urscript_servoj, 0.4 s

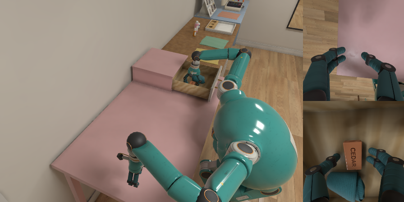R joints 114 142 -94 119 103 -79 15, 280 -552 37, -1 0 -100, 97 -26 -1, 66, tips 0 -42 145, 12 44 146, -12 40 146. L joints 131 91 -85 103 -73 93 -59, 510 323 118, 1 0 -100, -17 -99 0, 38, tips 0 28 146, 12 -27 147, -12 -27 146. Torso joints 310. Base. Camera 388 803 949, 11 -76 -64, -99 -16 2
servoj([1.9912, 2.4815, -1.6480, 2.0738, 1.8059, -1.3813, 0.2606]) # right
rq_move(121) # right
set_thumb([0.000, -0.042, 0.145]) # right
set_index([0.012, 0.044, 0.146]) # right
set_middle([-0.012, 0.040, 0.146]) # right
servoj([2.2796, 1.5846, -1.4909, 1.7991, -1.2751, 1.6160, -1.0255]) # left
rq_move(178) # left
set_thumb([0.000, 0.028, 0.146]) # left
set_index([0.012, -0.027, 0.147]) # left
set_middle([-0.012, -0.027, 0.146]) # left
set_torso([0.310])
set_base([0.000, 0.000, 0.0000])

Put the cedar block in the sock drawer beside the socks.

servoj([1.9898, 2.4867, -1.6158, 2.0691, 1.8216, -1.4101, 0.2575]) # right
rq_move(120) # right
set_index([0.012, 0.042, 0.146]) # right
set_middle([-0.012, 0.041, 0.146]) # right
set_index([0.012, -0.028, 0.147]) # left
set_middle([-0.012, -0.028, 0.146]) # left
set_base([0.000, 0.000, -0.0001])
